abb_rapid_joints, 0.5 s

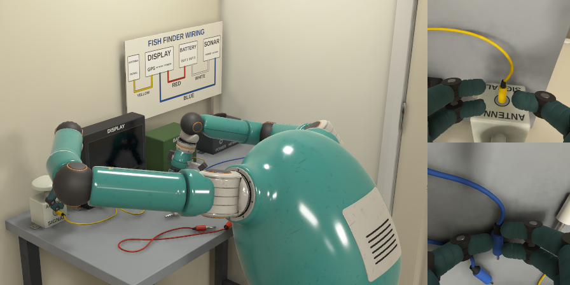R joints 88 51 -45 110 76 -92 -42, 507 -66 2, 12 25 -96, -41 89 18, 6, tips 0 -14 129, 12 10 131, -12 10 131. L joints 109 86 -72 102 94 -77 -47, 573 295 76, 25 -9 -97, 1 100 -9, 25, tips 0 21 130, 12 -21 131, -12 -20 130. Torso joints 358. Base. Camera -749 1293 869, 59 -73 -35, -78 -63 1
T_ROB_R: MoveAbsJ [87.5,50.7,-45.3,110.1,76.0,-91.5,-41.8], vmax, fine, tool0;
T_ROB_R: g_MoveTo 6.2;
T_ROB_R: Set_thumb [0.0,-13.5,128.9];
T_ROB_R: Set_index [11.5,9.9,130.9];
T_ROB_R: Set_middle [-11.5,9.6,131.1];
T_ROB_L: MoveAbsJ [109.4,85.7,-72.1,102.3,94.4,-76.5,-46.8], vmax, fine, tool0;
T_ROB_L: g_MoveTo 24.7;
T_ROB_L: Set_thumb [0.0,21.4,129.6];
T_ROB_L: Set_index [11.5,-20.6,130.8];
T_ROB_L: Set_middle [-11.5,-20.1,130.4];
Set_torso [357.8];
Set_base [0.0,0.0,0.0];

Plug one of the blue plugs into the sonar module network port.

T_ROB_R: MoveAbsJ [88.6,50.8,-44.6,110.2,77.3,-92.6,-41.3], vmax, fine, tool0;
T_ROB_R: g_MoveTo 0.0;
T_ROB_R: Set_thumb [0.0,-7.6,125.3];
T_ROB_R: Set_index [11.5,3.2,127.1];
T_ROB_R: Set_middle [-11.5,3.5,127.3];
T_ROB_L: g_MoveTo 24.5;
T_ROB_L: Set_thumb [0.0,21.5,129.7];
T_ROB_L: Set_index [11.5,-21.0,130.1];
T_ROB_L: Set_middle [-11.5,-20.9,130.6];
Set_base [0.1,0.0,0.0];
